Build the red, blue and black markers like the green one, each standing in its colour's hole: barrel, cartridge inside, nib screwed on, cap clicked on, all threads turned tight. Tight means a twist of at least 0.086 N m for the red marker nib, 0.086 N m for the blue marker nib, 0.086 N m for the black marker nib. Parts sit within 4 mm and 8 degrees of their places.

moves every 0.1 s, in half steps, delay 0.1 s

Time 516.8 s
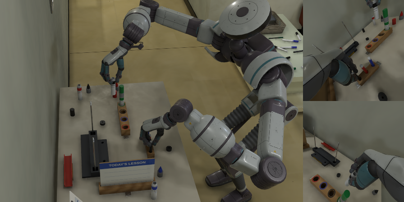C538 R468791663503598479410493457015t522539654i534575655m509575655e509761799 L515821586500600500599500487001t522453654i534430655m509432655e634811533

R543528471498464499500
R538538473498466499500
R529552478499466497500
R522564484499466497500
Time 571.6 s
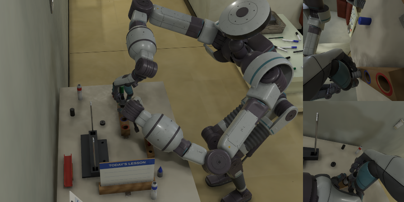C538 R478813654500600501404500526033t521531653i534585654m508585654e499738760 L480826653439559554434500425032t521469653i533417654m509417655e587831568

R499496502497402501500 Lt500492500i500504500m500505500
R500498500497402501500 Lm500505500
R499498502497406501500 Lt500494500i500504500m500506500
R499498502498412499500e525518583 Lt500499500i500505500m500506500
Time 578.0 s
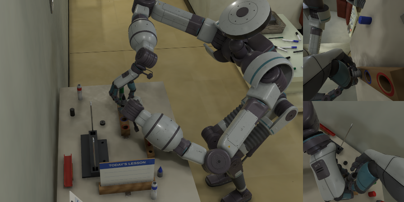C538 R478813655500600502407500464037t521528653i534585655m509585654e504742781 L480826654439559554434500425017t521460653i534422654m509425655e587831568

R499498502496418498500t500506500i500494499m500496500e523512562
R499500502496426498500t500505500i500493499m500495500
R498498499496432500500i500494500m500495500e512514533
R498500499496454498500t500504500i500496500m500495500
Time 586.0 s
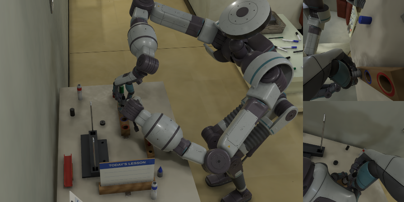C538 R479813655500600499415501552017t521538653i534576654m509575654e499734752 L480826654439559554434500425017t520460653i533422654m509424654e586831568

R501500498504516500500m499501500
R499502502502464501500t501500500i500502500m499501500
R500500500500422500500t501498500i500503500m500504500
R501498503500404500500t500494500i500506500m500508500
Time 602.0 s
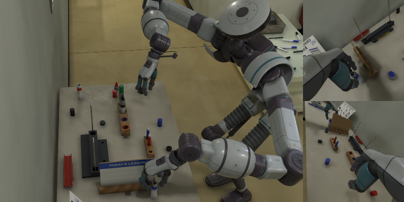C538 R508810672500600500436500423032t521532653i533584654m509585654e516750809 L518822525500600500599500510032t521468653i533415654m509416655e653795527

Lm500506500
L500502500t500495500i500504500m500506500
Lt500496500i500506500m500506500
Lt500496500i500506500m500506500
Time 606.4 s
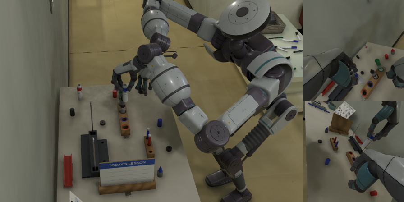C538 R508810673500600500436500423032t521532653i533584654m509585654e516749809 L481789638501600500597499476015t522461653i534425655m509427654e575786557

L498596510502504501500
L498592504502504501500
L499576502500504500500
L499554502
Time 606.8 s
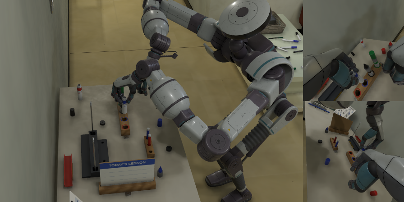C538 R508810672500600500436500423032t521532653i533584654m509585654e516749809 L481806639501600500596499473015t522461653i534425655m509427654e578797556

L499528502
L500510500
hold
hold
L499510497
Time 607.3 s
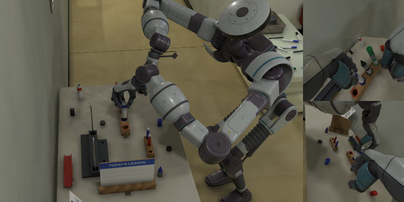C538 R508810673500600500436500423032t521532653i533584654m509585654e516749809 L481810639500600500596500473015t522461653i534425655m509427654e579799556

L498520495
L497522497
L498522499t500494499m500504499
L502530501t500498500i500501500m500501500
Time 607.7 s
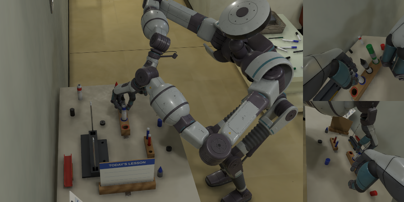C538 R508810672500600500436500423032t521532653i533584654m509585654e516749809 L481814638500600500596500473015t522462653i534425655m509427654e580802556

L502536501t500501500i500499500m500499500e511514496
L500532500
L500522500t500501500i500499500
L502512501i500499500m500499500
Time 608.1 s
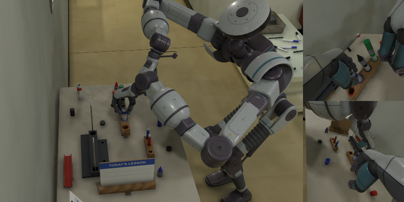C538 R508810672500600500436500423032t521532653i533584654m509585654e516749809 L481821638500600500596500473018t522463654i534424655m509425655e582805556

Lt500503500i500496500m500497500
Lt500506500i500493500m500491500
Lt500504500
Lt499501500m500495500
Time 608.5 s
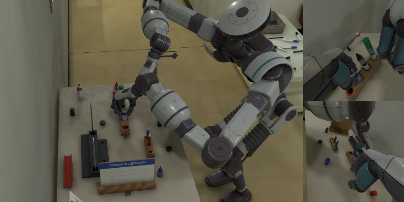C538 R508810673500600500436500424032t521532653i533584654m509585654e516749809 L481821639500600500596500473030t522468654i534418655m509418655e583805556

hold
Lt499500500i500499500m500499500
L499496502t500502500i500498500m500498500
L499488502
L500474500
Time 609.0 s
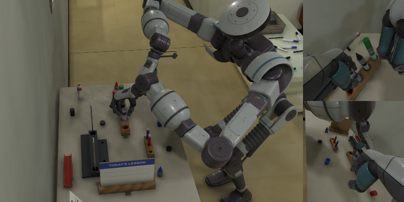C538 R508810673500600500436500423032t521532653i533584654m509585654e516749809 L481821639500600500596500473032t521468654i534416655m509416655e582804556

L501460498
L502444496
L512442488t500495500i499504500m500503500
L537454466500498500500t500497499i499502499m500501499e526474470
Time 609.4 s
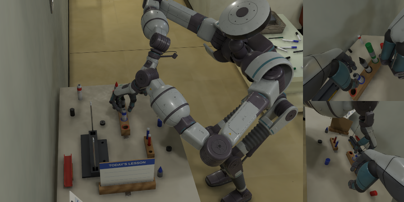C538 R508810673500600500436500423032t521532653i533584654m509585654e516749809 L481811638500600500596500473034t521469654i534415655m509415655e581799555

L557470444500496500500t500493499i499504499m500503499e553482453
L567486431500494500500t500497500i500503500m500502500e572494446
L570502430500492500500t500499500i501500500m499500500e580504448
L569510432500492500500t500496499i500502500m500502500e585506450
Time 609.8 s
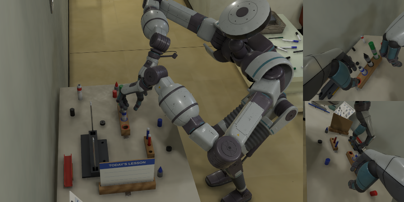C538 R508810672500600500436500423032t521532653i533584654m509585654e516749809 L494806626500600500597500477024t522463653i533420655m509418654e595798544

L566512433501494498500t500499500i500501500m500502500e587502455
L566512433501494498500t500499500i500501500m500501500
L558512442501494498500t500496499i500502499m500502499
L539516460499496497500t500501500i500499500m500499500
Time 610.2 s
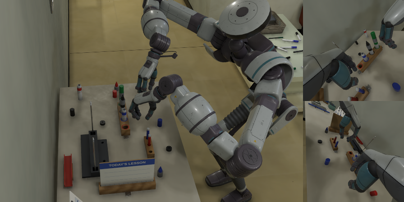C538 R508810672500600500436500423032t521532653i533584654m509585654e517749809 L510808611499600500598501482021t522461653i534421654m509420654e614798535

L520516478i500500501m500501500
L508510492
hold
L500500500m500500501
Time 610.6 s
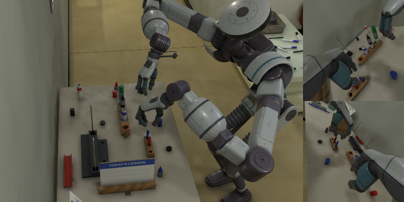C538 R508810673500600500436500424032t521532653i533584654m509585654e516749809 L513810608500600500599500483022t521463653i534421655m509421654e618799534

hold
L500504500
L497514501
L496526500
L496536500
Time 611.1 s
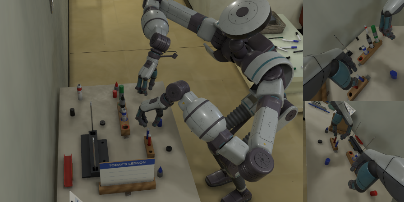C538 R508810673500600500436500423032t521532653i533584654m509585654e516749809 L512813608500600500599500483022t521463653i534421655m509420655e619800534

L497538501
L499532502
L500522500t500498500i500505499m500504499
L500512500t500496500i500507499m500506499
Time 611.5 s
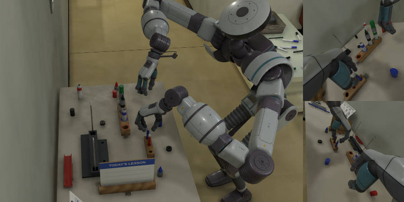C538 R508810672500600500436500423032t521532653i533584654m509585654e516749809 L512820608501600500599499483022t521463653i534421655m509420655e620804534

L500506500
Lt500497500i500504500m500504500
Lt500497500i500504500m500504500
Lt500497500i500504500m500504500
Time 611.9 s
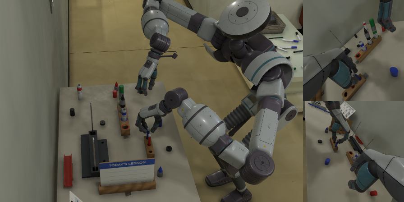C538 R508810673500600500436500423032t521532653i533584654m509585654e516749809 L512821608500600500599500483010t522458653i534429654m509427654e621804534

Lt500497500i500504500m500504500
Lt500496500i500504500m500504500
Lt500499500i500505500m500504500
Li500501500m500500499
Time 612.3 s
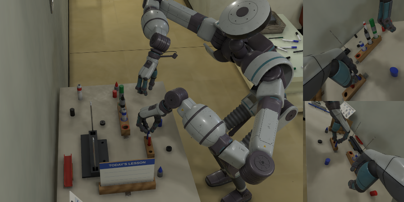C538 R508810673500600500436500424032t521532653i533584654m509585654e516749809 L512821608500600500599500483004t522456653i534432655m509431654e621804534

Lt500496499i499501499m500501499
L500494500t500493498
L500478500i499502499m500503499
L497460503e484478497
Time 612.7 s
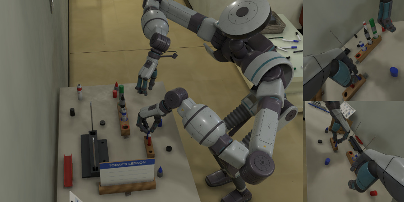C538 R508810672500600500436500423032t521532653i533584654m509585654e516749809 L512820608500600500599500483003t521455653i533432654m509431654e620803534

L488444512i500503499e466472503
L475438526500502500500e446474514
L458440545500504500500e423476525
L445446557500506500500e411478533
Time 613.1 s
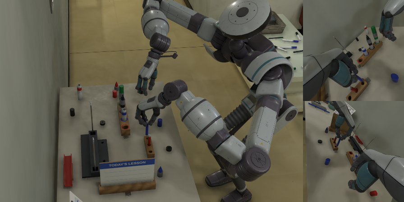C538 R508810672500600500436500423032t521532653i533584654m509585654e516749809 L508808612500600500598500482002t521455653i534433654m509431654e609797537

L440448561500506500500e405476542
L442448562500506500500e411472544
L442450562500506500500e414470547
L442450562499506502500e420470548
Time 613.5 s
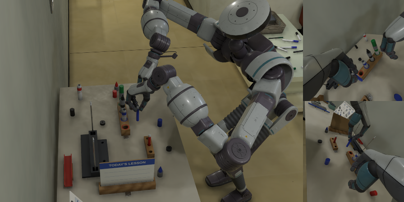C538 R508810672500600500436500424032t521532653i533584654m509585654e516749809 L494795627501600500597499477002t521455653i534433654m509431654e589791547

L445452561499506502500e426468549
L451460553
L463478539501504503500
L477494523
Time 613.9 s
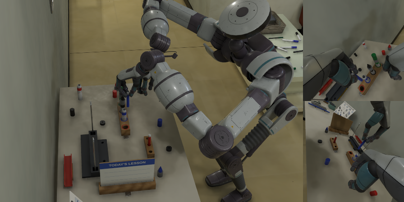C538 R508810673500600500436500424032t521532653i533584654m509585654e516749809 L484787637501600500597499474002t521455653i534433654m509431654e576786556

hold
L499500502500500500500
hold
hold
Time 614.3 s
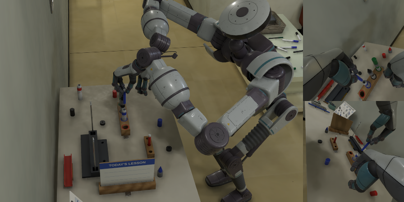C538 R508810672500600500436500423032t521532653i533584654m509585654e516749809 L482787639500600500596500473002t521455653i534433654m509431654e574786557

L501518498
L503534499
L503538499
L501530498t501495499i499503499
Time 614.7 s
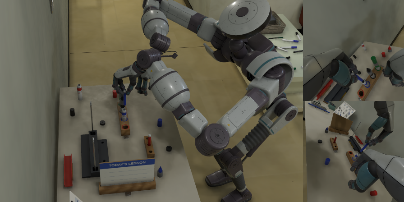C538 R508810673500600500436500424032t521532653i533584654m509585654e516749809 L482792639500600500596500473002t521455653i534433654m509431654e576789557

L496522498
L494518499
L494520499
L498526499
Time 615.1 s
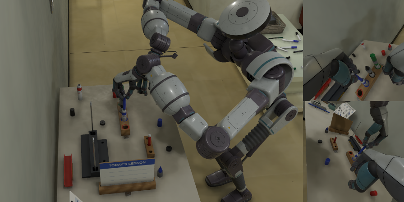C538 R508810673500600500436500424032t521532653i533584654m509585654e516749809 L481797639500600500596500473002t522455653i534433654m509431654e577792556

L500536500
L502546501e514520493
L502554501
L500552500
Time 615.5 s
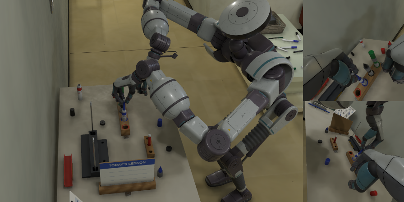C538 R508810673500600500436500423032t521532653i533584654m509585654e516749809 L482805639500600500596500473002t522455653i534433654m509431654e579797556

L500542500
L502528501
L500512500
hold
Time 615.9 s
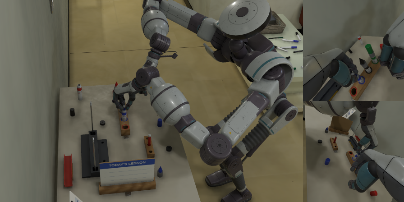C538 R508810672500600500436500423032t521532653i533584654m509585654e516749809 L482813639500600500596500473002t522455653i534433654m509431654e581801555

hold
L500498500t501496499i499502499m500502499
Lt500499500i500501500m500501500
L500498500t500501500i500499500m500499500
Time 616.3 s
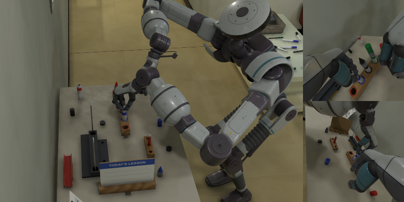C538 R508810673500600500436500423032t521532653i533584654m509585654e516749809 L482813639500600500596500473002t522455653i534433654m509431654e581800555

hold
Lt500501500i500499500m500499500
Lt500501500i500499500m500499500
L497498501t500503500i500497500m500496500
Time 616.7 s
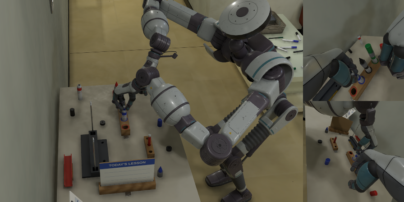C538 R508810673500600500436500423032t521532653i533584654m509585654e516749809 L482813639500600500596500473005t522456653i534431655m509430654e581800556

L495494502t500507500i500489500m500491500
L497478501t500509500i501485500m500487500
L502462495500498500500t499500500i500495500m500497500
L520458474500494500500t500501500i500499500m499500500
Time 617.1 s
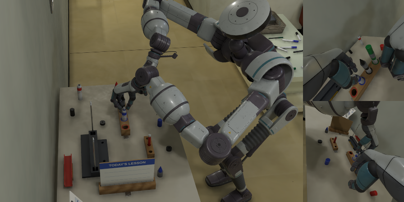C538 R508810673500600500436500423032t521532653i533584654m509585654e516749809 L481808639500600500596500473024t521463653i534419655m509419654e579798556

L540466448500488500500t500503500i499500500m500499500
L556484426500482500500t500507500i499495500m500495500e564490447
L565498415500480500500t500505500e580494441
L568504414500480500500i500497500e586500444
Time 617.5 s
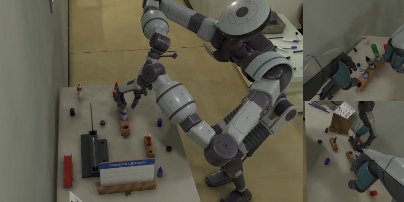C538 R508810672500600500436500423032t521532653i533584654m509585654e516749809 L492804624500600500599500485030t521467653i533417655m509417654e592796546

R501498498 L566504413501480498500e588500449
R502490486 L566504415501480498500e591496452
R504482467500502500500 L566504413501482498500
R510486437502508501500 L567506411499482497500
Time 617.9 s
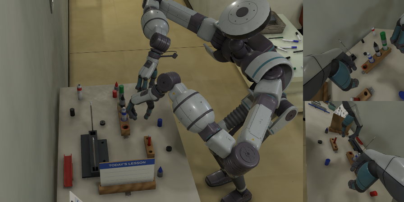C538 R509808669500600500435500424032t521532653i533584654m509585654e514747805 L507805606500600500600500500031t521467653i534416655m509416654e612796535

R514494412502512501500 L565506411498480499500
R514500399500514500500e447468376 L565506411500480500500
R514502397500514500500e454468371 L566504413501480498500
R516500398500514500500e461474369 L567502416501480498500
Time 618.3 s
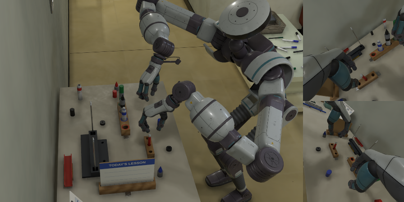C538 R511808651500600500429500430032t521532653i533584654m509585654e503741780 L520806589500600500599500513031t521467653i534416655m509416654e635793528

R516500398500514500500e469478371 L567504416500480500500
R516500398499512502500e478478375 L566506413500480500500
R516500398499512502500e485486374 L567504411500480500500
R514500397499514502500e492488374 L567502411500480500500
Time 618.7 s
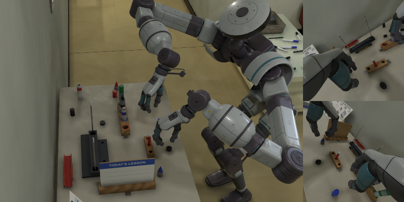C538 R515808629500600501422501437032t521532653i533584654m509585654e498737752 L534807570500600500596500528031t521467653i534416655m509416654e659787525

R514502397499514502500e498488379 L565504415501480498500
R516500398499512502500 L565504415501480498500
R515502400500512500500 L566506413500480500500
R514502399498514499500 L568504414500480500500
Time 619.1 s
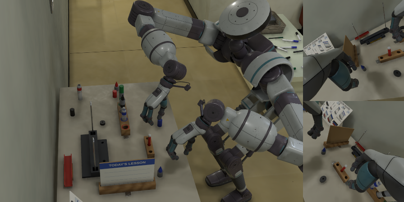C538 R518808604500600501416501447032t521532653i533584654m509585654e499735726 L551808549500600501590500544031t521467653i534416655m509416654e682777527

R514502397497514501500 L568502414498480499500
R514502397499514502500e529496388 L565504415498480499500
R515506400499514502500 L561508420500482500500
R515512400499516502500 L547510438500486500500
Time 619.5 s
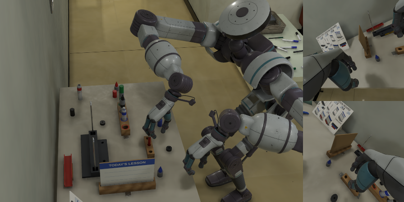C538 R522809582501600501410501456032t521532653i533584654m509585654e505736701 L565809531500600500583500556031t521467653i534416655m509416654e701764533

R515522402499518502500 L530514461500492500500
R511534411499516502500 L512512481500496500500
R508546427497510501500e522566425
R503546453497506501500e503590458 L500500500
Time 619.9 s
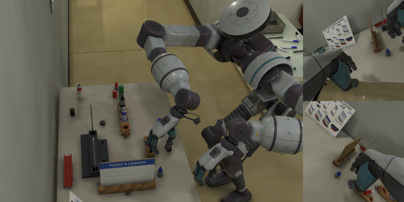C538 R525814564500600501406501466032t521532653i533584654m509585654e513744680 L569811526500600501580499559031t521467653i534416655m509416654e705761535

R498542480497504501500e496580479
R498522495e496544494
Le503506499
hold
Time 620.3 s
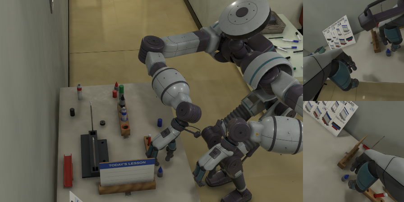C538 R525821560500600500405500468032t521532653i533584654m509585654e512755678 L569811526501600500580499559031t521467653i534416655m509416654e705761535

L500500500
hold
R499502502
hold
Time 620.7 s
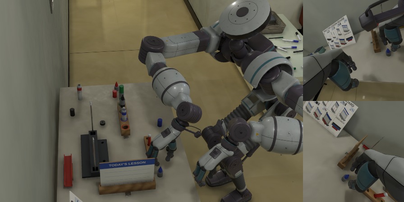C538 R525821560500600500405500468032t521532653i533584654m509585654e512755678 L569811526500600500580499559031t521467653i534416655m509416654e705761535

R500506496e502510495
R496514485e503536488
R495526482e503550484
R495538487
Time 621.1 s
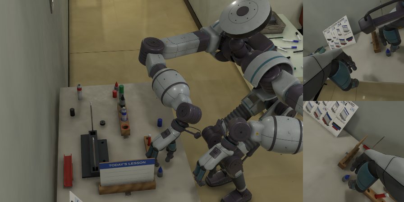C538 R525823558500600500405500468032t521532653i533584654m509585654e512761676 L569811526500600500580500560031t521467653i534416655m509416654e705762535

R495540491e503534493
R499540497e502552496
R500540500e501556498
R500538500e501538498
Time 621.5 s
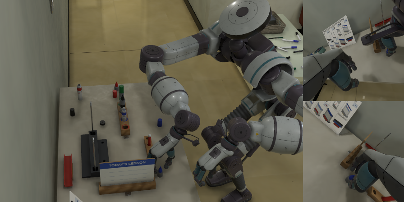C538 R524833557500600500405500468032t521532653i533584654m509585654e513771675 L569811526500600500580500559031t521467653i534416655m509416654e705761535

R499522497t500503500i500498500m500497500e501516498
R502512501t500504500i500496500m500496500
R502504501m500496500
R500502500500502500500t500503500i500496500m500496500
